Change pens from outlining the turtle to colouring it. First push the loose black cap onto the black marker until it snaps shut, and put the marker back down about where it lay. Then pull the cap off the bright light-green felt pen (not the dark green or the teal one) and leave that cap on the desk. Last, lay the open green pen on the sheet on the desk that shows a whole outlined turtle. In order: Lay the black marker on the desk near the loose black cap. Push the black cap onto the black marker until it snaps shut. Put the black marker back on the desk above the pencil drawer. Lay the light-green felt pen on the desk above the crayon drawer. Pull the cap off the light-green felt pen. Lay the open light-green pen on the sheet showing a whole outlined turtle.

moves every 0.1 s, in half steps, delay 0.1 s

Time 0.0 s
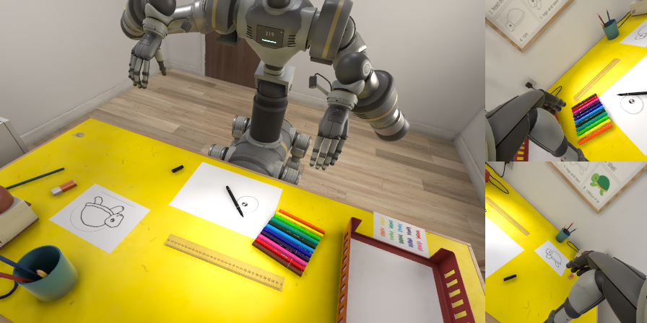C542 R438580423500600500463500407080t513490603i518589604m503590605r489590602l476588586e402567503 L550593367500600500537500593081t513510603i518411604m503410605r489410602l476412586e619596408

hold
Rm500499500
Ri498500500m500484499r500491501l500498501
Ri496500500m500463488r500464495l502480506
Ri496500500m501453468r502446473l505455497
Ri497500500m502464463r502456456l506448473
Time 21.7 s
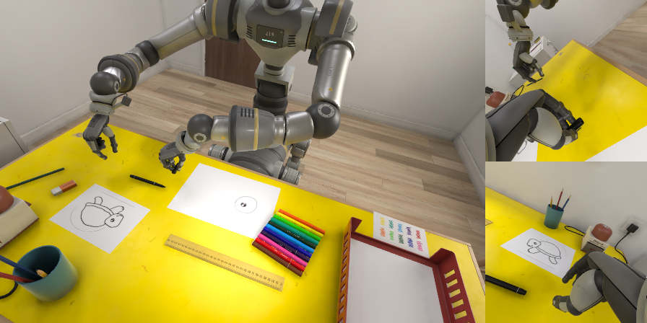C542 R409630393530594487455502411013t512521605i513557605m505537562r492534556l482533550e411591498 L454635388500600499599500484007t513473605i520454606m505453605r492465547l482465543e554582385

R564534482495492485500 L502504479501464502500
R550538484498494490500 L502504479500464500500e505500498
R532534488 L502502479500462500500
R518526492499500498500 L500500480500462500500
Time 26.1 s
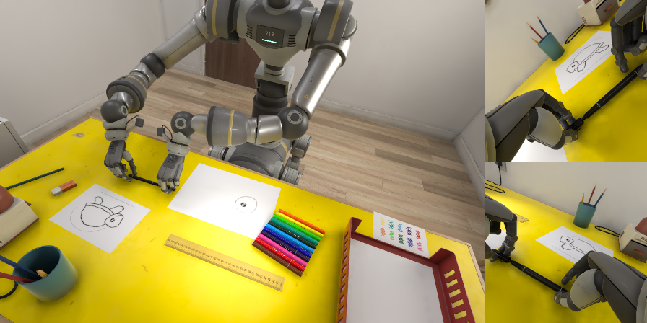C542 R420645387540591491473503404004t513528605i513552606m505537562r492534556l482533550e417599492 L451645377500600500533500594007t513473605i520454606m506454605r492464547l482465543e539594398

Rt500505500i501492500
Ri501493499
Rt500504498i501492497
Rt501509496i502489495m500500498r500500498l500500498
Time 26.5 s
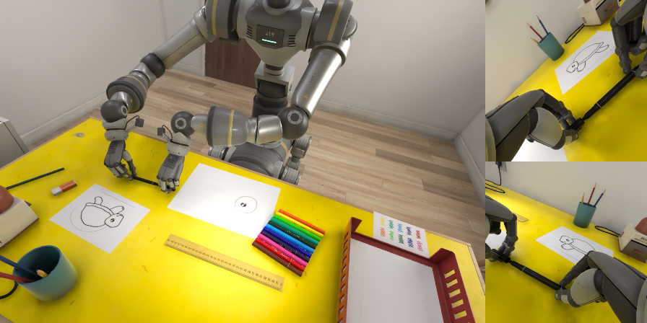C542 R420645387540591491472503404000t513529605i514548607m505537562r492534556l482533550e417599492 L451645377500600500533500594007t513473605i520454605m506454605r492464547l482465543e539594398

Rt501513495i502486494m500500497
R501504502i502488495r500500497l501500498
Rm500500497l501501498
Rr500500498
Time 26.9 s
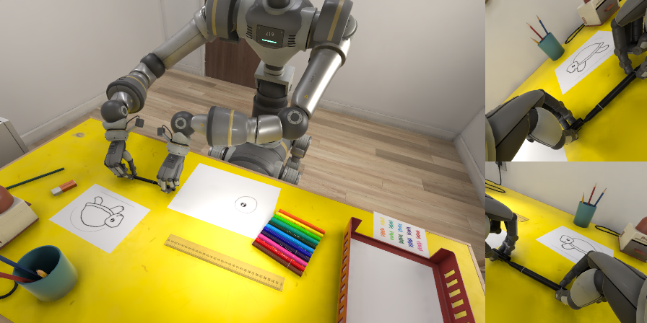C542 R420646388540591491473503404000t513530604i514547605m505537559r492534553l483534547e417599492 L451645377500600500533500594007t513473605i520454605m506454605r492464547l482465543e539594398

R501506502m500500497r500500498l500500498
hold
Rm500500497r500500498l500500498
hold
Rm500500498r500500498l500501498
L495500502e494492496
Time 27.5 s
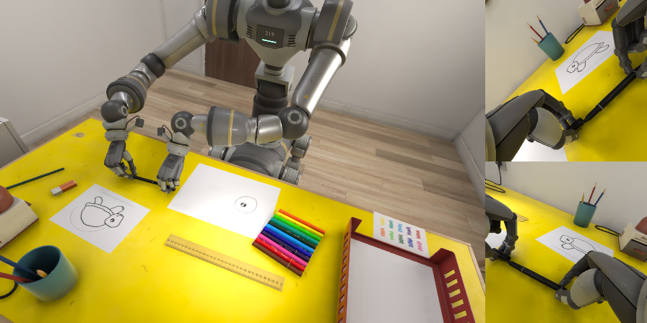C542 R420646388540591491472503404000t513530604i514547605m505537555r492534550l482534544e417599492 L451645377500600500533500594007t513473605i520454605m506454605r492464547l482465543e539594398

Rt501512496m500501498r500501498 L490500502e488486497
L486500504e484486498
L484500507e483488501
L481500506t504486496i499504499e482490504
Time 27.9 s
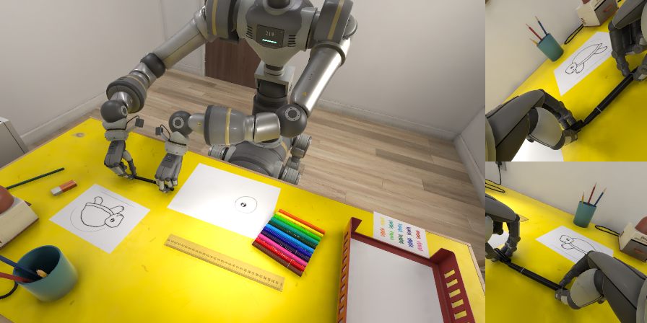C542 R419646388540591491472503404000t513530604i514547605m505538553r492535548l482534543e417599492 L449645378500600500533500594006t512473605i520455605m506453605r492464547l482465543e536591398

L484502503
Ri501489496r500501499l500501499 L485500505
L485500507
Li498506498m499506497
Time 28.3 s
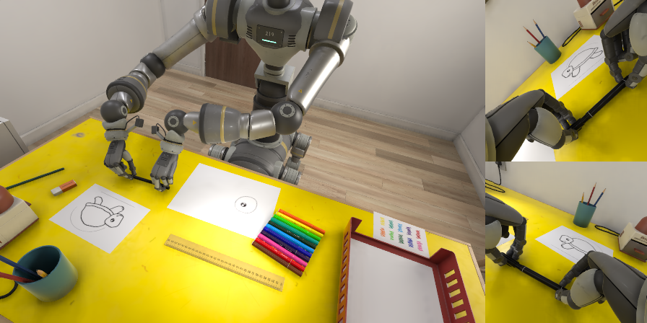C542 R419646388540591491472503404000t513530604i514547605m505538553r492535547l482535543e416599492 L446645379500600500533500594006t514473605i521454606m506454605r492464547l482465543e533590399

hold
hold
R501508502 L500504500
R501512502 L500510500
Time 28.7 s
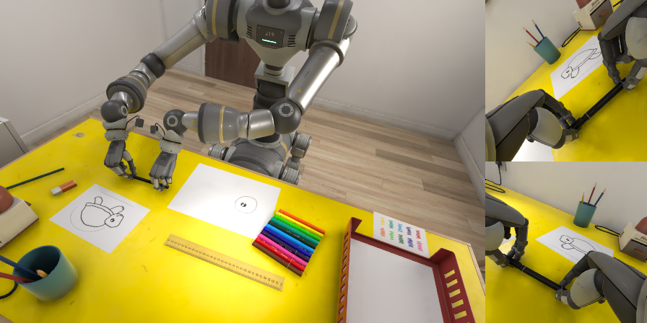C542 R420646388540591491473503404000t513530604i513547605m505538553r492535547l482535542e416599492 L445645379500600500533500594006t514472605i520453606m505454605r492464547l482465543e533591400

R501516502 L500514500
R503518501 L500518500
R503520501 L500520500
hold
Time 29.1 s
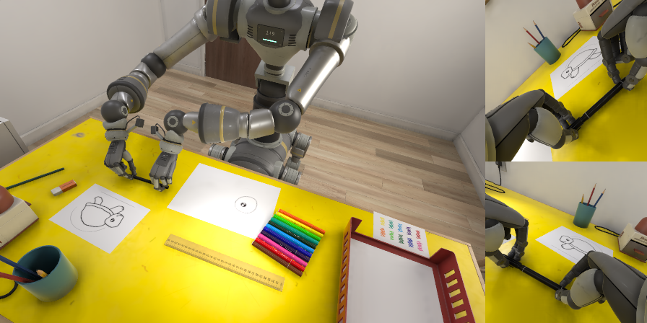C542 R420646388540591491472502404000t513530604i513547605m505538553r492535547l482535542e417599491 L445645379499600500533501594006t514473605i520453606m505454605r492464547l482465543e532591400

Lt500486496i499507497m500505498
hold
hold
Rt502521491i504479490m500500501r499500501l500499501 Lt502477491i498512495m499509495r499500501l500500501
Rt504533482i507468480 Lt504466482i496518491m498516491
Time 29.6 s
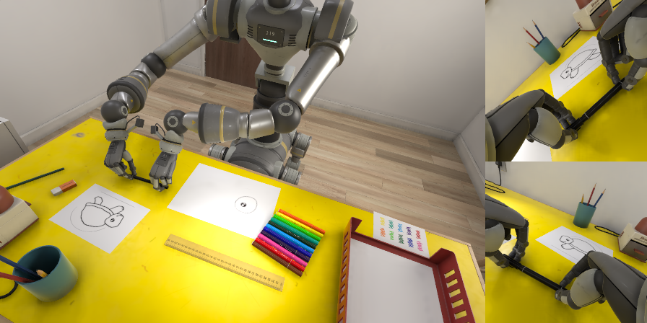C542 R419646388540591491472502404000t513530604i514547605m505538553r492535547l482535543e417599491 L445646379499600500533500594006t512472605i520454606m506453605r492464547l482465543e532591400

Rt505536479i508465476l500500501 Lt506463478i495520490m498518489
Rr500501499 Lt506462478
Rt505536479m500500499 L503518497501498497500r500500499l500500499
Rl500500499
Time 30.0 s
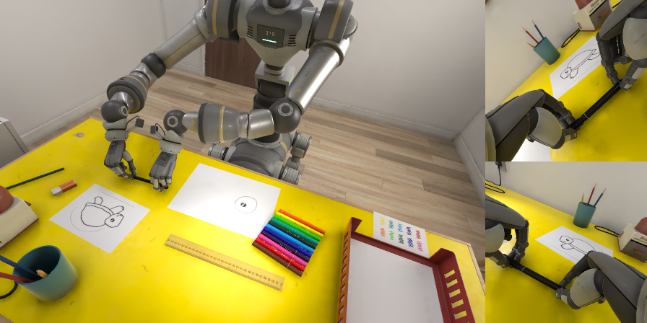C542 R419646388540591490472502404000t514531604i514546605m505538554r491536547l481535543e417599491 L445646379499600500533500594005t512471604i520454605m505453605r491464548l481465543e532591400

hold
R503520501 L501518497
L497520499
R503522501 L492520501
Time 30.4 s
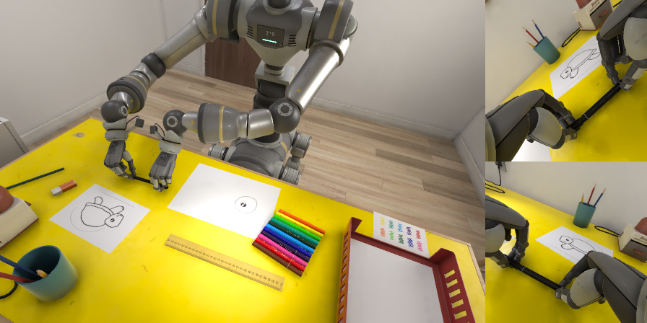C542 R419646388540591490472502404000t514531604i514546605m505538553r491536547l481535542e417599491 L445646379500600500532500595005t511471604i520454605m505454605r491464547l481465543e531591401

L486520504
L483520506
R503524501 L481520506
L479520507
